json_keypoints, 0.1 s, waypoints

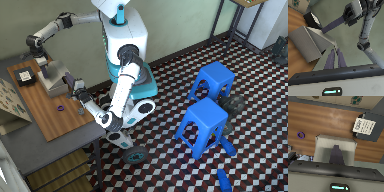R 510 -59 826, -5 -2 -100, 35 -94 0, 0. L 383 -22 843, 36 -93 -1, -27 -11 96, 12. Base. Camera 308 1195 1923, -23 -65 -73, -96 26 8
{"right": {"points": [516.5, -56.9, 945.5, 507.0, -50.0, 825.7, 514.0, -68.7, 825.7]}, "left": {"points": [339.0, 90.1, 843.7, 378.4, -23.4, 858.6, 387.0, -19.9, 827.5]}, "base": [0.0, 0.0, 0.000]}

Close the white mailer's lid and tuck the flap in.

{"right": {"points": [514.8, -57.5, 944.1, 505.7, -50.2, 824.2, 513.1, -69.3, 824.2]}, "left": {"points": [325.9, 106.7, 860.8, 369.2, -5.6, 863.9, 376.6, -1.4, 845.3]}, "base": [-0.1, 0.0, 0.000]}
